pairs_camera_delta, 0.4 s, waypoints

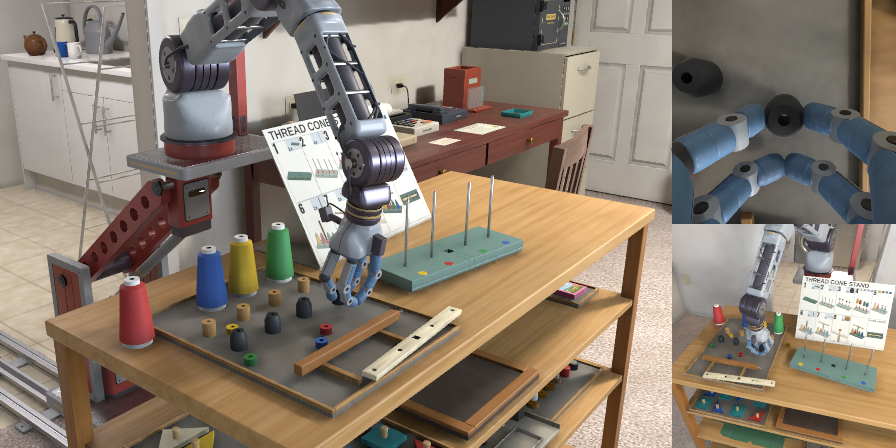R 20 122 1287, -15 89 44, 67 -23 71, 21, tips 18 -18 146, 18 19 146, -18 6 142, -18 -6 142. Base. Camera 564, 0 -95 -32

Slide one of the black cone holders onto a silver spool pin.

position x=+13 y=-78 z=-14 grip=-15 thumb thumb_x=+0 thumb_y=+12 thumb_z=-5 index index_x=+0 index_y=-18 index_z=-7 middle middle_x=+0 middle_y=-4 middle_z=-2 ring ring_x=+0 ring_y=+3 ring_z=-2 | base forward=+0 left=+0 turn_left=+0.0
